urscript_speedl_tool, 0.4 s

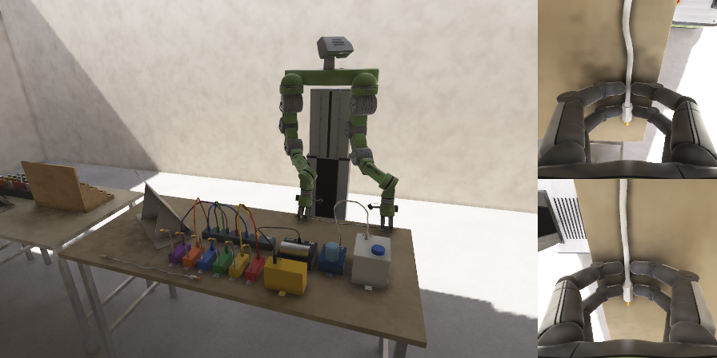R 163 828 1446, -6 100 2, -31 0 -95, 7, tips 18 -12 130, 18 11 130, -18 14 132, -18 -13 132. L 558 827 1315, 6 100 -2, 31 0 95, 6, tips 18 11 131, 18 -10 131, -18 -14 132, -18 14 131. Base. Camera 827, -1 38 93, 100 3 0

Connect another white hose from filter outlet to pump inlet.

speedl(in_tool([-0.001, 0.000, 0.000, 0.00, 0.00, 0.00]), a=5) # right
rq_move(255) # right
set_thumb([0.000, 0.010, 0.000]) # right
set_index([0.000, -0.010, 0.000]) # right
set_middle([0.000, 0.000, 0.000]) # right
set_ring([0.000, 0.000, 0.000]) # right
speedl(in_tool([0.000, 0.000, 0.000, 0.00, 0.00, 0.00]), a=5) # left
rq_move(255) # left
set_thumb([0.000, -0.011, -0.001]) # left
set_index([0.000, 0.011, -0.002]) # left
set_middle([0.000, 0.000, 0.000]) # left
set_ring([0.000, 0.000, 0.000]) # left
set_base([0.000, 0.000, 0.000])
